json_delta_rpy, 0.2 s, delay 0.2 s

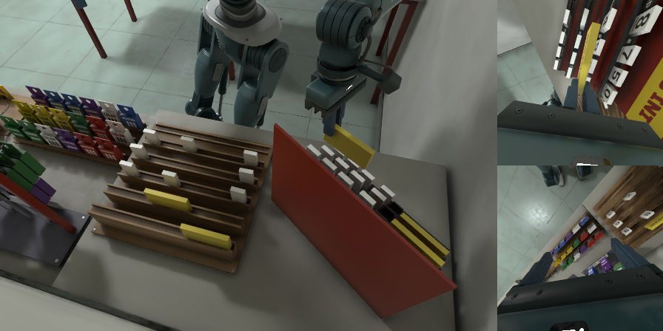R 416 26 375, 0 0 -100, 0 100 0, 110. L 181 570 223, -1 13 -99, 100 3 -1, 10. Base. Camera 547 776 695, -33 -44 -84, -76 65 -4

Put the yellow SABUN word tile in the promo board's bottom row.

{"left": {"position": {"x": -14.3, "y": 45.1, "z": -12.8}, "rotation": {"roll": 0.1, "pitch": -0.1, "yaw": -1.5}, "grip": 0.00}}
